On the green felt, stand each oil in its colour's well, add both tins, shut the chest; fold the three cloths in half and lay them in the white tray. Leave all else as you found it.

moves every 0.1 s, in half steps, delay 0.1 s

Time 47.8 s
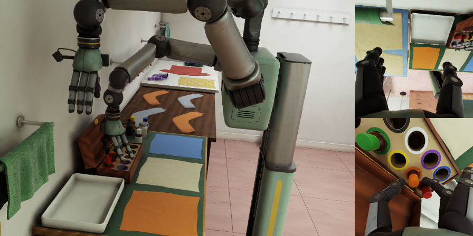C519 R448664592501600498573498432037t500471645i523601631m500527647r477599632e487560649 L445580497501600500509500600126t500576645i523426647m500426647r477426647e521507491

R503478502
R503466502
R504466511r500502498
R508472529
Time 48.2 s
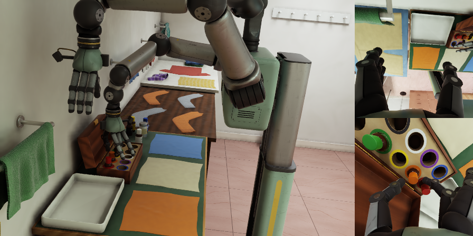C519 R448659592500600498573498432037t500471645i523603629m500527647r477598633e488557651 L445580497501600500509500600126t500576645i523426647m500426647r477426647e521507491

R512482547
R515492565r500503498
R518498577
R520498582502498501500r500504497e513490565
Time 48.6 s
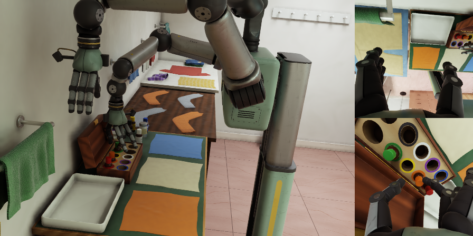C519 R450656604500600498573498432037t500471645i523603629m500527647r477598634e489554664 L445580497501600500509500600126t500576645i523426647m500426647r477426647e521507491

R521498584r500504496e517486566
R520498582e520490566
R520500586r500503497e525494570
R521500587r500502498
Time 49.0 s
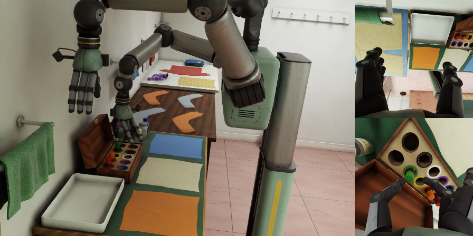C519 R454656619500600498573499432037t500471645i523603629m500527647r477599632e493552676 L445580497501600500509500600126t500576645i523426647m500426647r477426647e521506491

R521498587501498498500
R521498584
R519498583
R519498583502500501500r500503498
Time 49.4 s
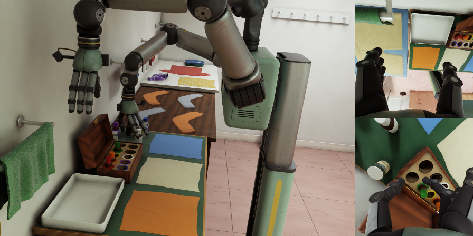C519 R459656641501600499574499433037t500471645i523603629m500527647r477598633e502551695 L445580497501600500509500600126t500576645i523426647m500426647r477426647e521507491

R519500583502498501500e538494552
R521500584r500504496e542494553
R521498584r500503497e544500551
R521498584e543500546
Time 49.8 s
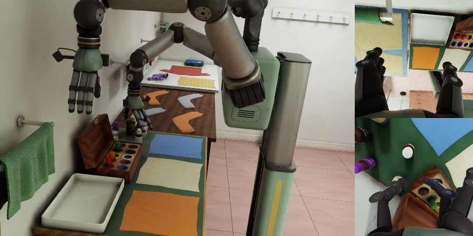C519 R462656657500600499575499434037t500471645i523603629m500527647r477600631e509550705 L445580497501600500509500600126t500576645i523426647m500426647r477426647e521507491

R519498583
R519500583502498501500
R521500584
R521498584e548524542
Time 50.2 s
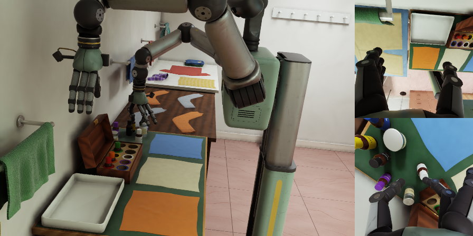C519 R466656675500600499575500434037t500471645i523603629m500527647r477602629e520551716 L445580497501600500509500600126t500576645i523426647m500426647r477426647e521507491

R521498584
R521500584
R517498579503498500500
R518498572
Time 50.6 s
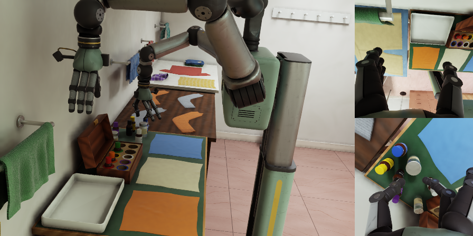C519 R470656694500600499575499434037t500471645i523603629m500527647r477602629e531555725 L445580497501600500509500600126t500576645i523426647m500426647r477426647e521507491

R514500557
R513504545
R508508529
R504510511
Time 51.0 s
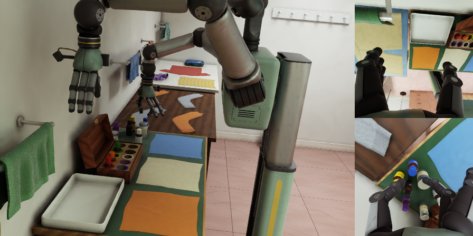C519 R473656707500600500576500435037t500471645i523603629m500527647r477602629e538557729 L445580497501600500509500600126t500576645i523426647m500426647r477426647e521507491

R503508500
hold
R501500498
hold
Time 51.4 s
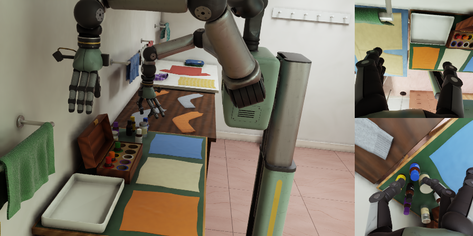C519 R474658709500600500576500435037t500471645i523603629m500527647r477602629e539558729 L445580497501600500509500600126t500576645i523426647m500426647r477426647e521507491

hold
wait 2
R501498496
hold
hold
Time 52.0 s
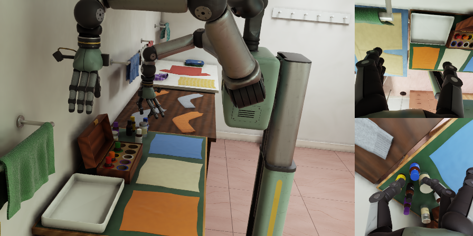C519 R473659708500600500576500435037t500471645i523603629m500527647r477602629e538558729 L445580497501600500509500600126t500576645i523426647m500426647r477426647e521507491

hold
R502502497
R502506497
R504514498
R504518498
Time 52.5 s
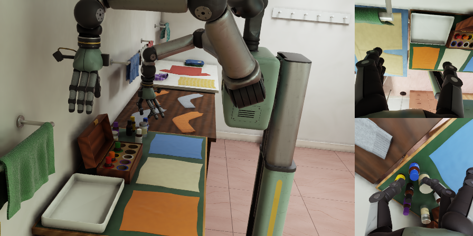C519 R473659708500600500576500435037t500471645i523603629m500527647r477602629e538558729 L445580497501600500509500600126t500576645i523426647m500426647r477426647e521507491

R504522498
R504522498
R502516497e499514502
R502508497
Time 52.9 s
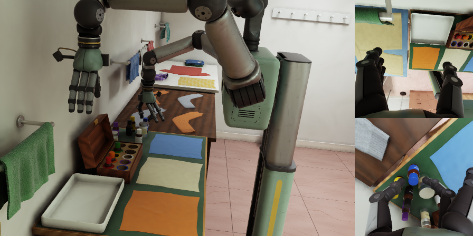C519 R474664708500600500576500435037t500471645i523603629m500527647r477602629e537560729 L445580497501600500509500600126t500576645i523426647m500426647r477426647e521507491

hold
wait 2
Rt500502500m500498500
Rt500505500m500495500
hold
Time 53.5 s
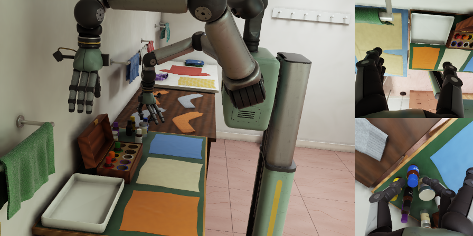C519 R474666707500600500576500435037t500472645i523603629m500526647r477602629e537562729 L445580497501600500509500600126t500576645i523426647m500426647r477426647e521507492

Rt500505500m500495500
Rt500505500m500495500
Rt500505500m500495500
Rt500505500m500495500
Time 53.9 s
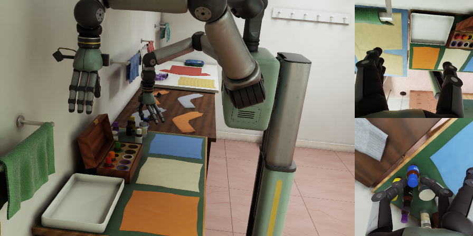C519 R474666707500600500576500435024t500478645i523603629m500520647r477602629e537562729 L445580497501600500509500600126t500576645i523426647m500426647r477426647e521507492

Rt500505500m500495500
Rt500501500m500499500
Rt500505498i500498502m500492497r500498502
Rt500509496i500495504m500485493r500494505
Rt500513495i500494505m500480491
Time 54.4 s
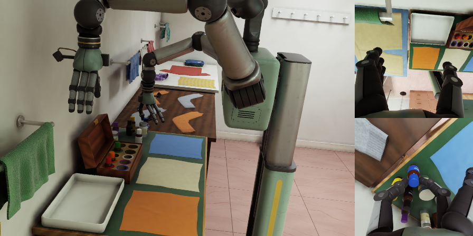C519 R474666707500600500576500435019t500481645i523602629m500517647r477602630e537562729 L445580497501600500509500600126t500576645i523426647m500426647r477426647e521507492

Ri500494505m500481492r500494505
Ri500494505r500494505
Ri500494505r500493505
Ri500493505r500493505
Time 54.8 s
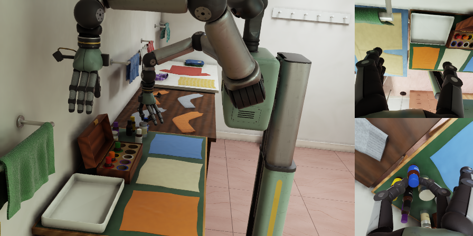C519 R474666707500600500576500435017t500481645i523595635m500516646r477594636e537562729 L445580497501600500509500600126t500576645i523426647m500426647r477426647e521507492

Ri500493504r500493504
Ri500493504r500493504
R503492500i500493504r500494503
R503484500i500493504r500494503
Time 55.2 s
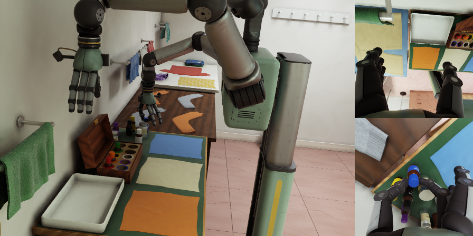C519 R474666707500600500576500435017t500481645i523587641m500516646r477586641e537562729 L445580497501600500509500600126t500576645i523426647m500426647r477426647e521507492

R501474498i500493504r500495503
R501462498r500495502
R503450500
R503440500
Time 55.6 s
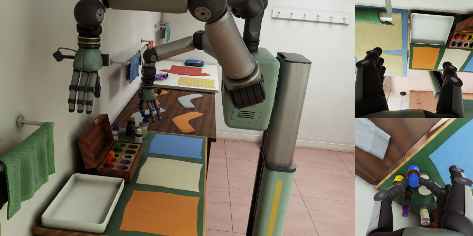C519 R474658707500600500576500435017t500481645i523579645m500516646r477579645e539559729 L445580497501600500509500600126t500576645i523426647m500426647r477426647e521507492

R503434500
R502434497
R500446480
R498458460500502500500e481478488
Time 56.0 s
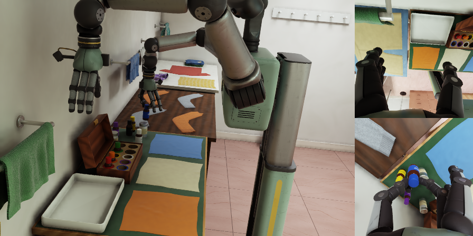C519 R474646707500600500576500435017t500481645i523579645m500516646r477578645e541556730 L445580497501600500509500600126t500576645i523426647m500426647r477426647e521507492

R496478436e472476484
R492492418500502500500e458474475
R493498411500504500500e452470468
R494498410e450476466
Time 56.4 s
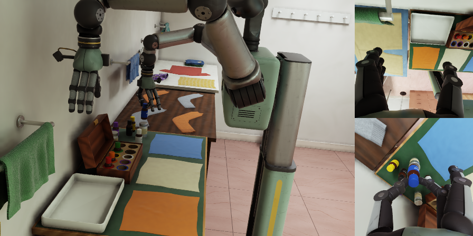C519 R472642690500600500575500433017t500481645i523579645m500516646r477578645e533549725 L445580497501600500509500600126t500576645i523426647m500426647r477426647e521507491

R493498411498504499500e448486465
R493498414e448488462
R493498414500502500500
R493496411499504502500
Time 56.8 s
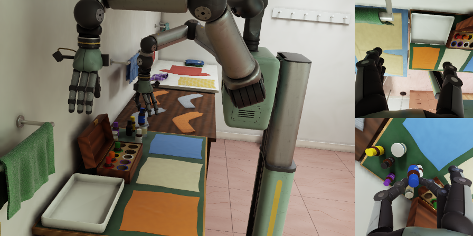C519 R470642673500600500573500432017t500481645i523579645m500516646r477578645e525547719 L445580497501600500509500600126t500576645i523426647m500426647r477426647e521507491

R494498412
R494498412498502499500
R493498414498504499500e448492442
R492498413e451492439
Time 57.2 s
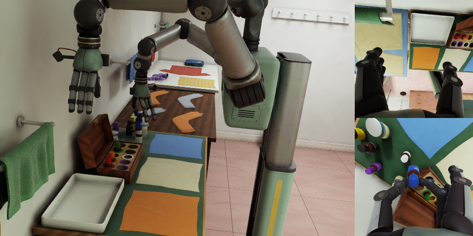C519 R468642653500600500571500430017t500481645i523579645m500516646r477578645e514546709 L445580497501600500509500600126t500576645i523426647m500426647r477426647e521507491

R493498414500502500500e452496438
R494498412500504500500e453500433
R494498412499504502500e459500435
R493498414
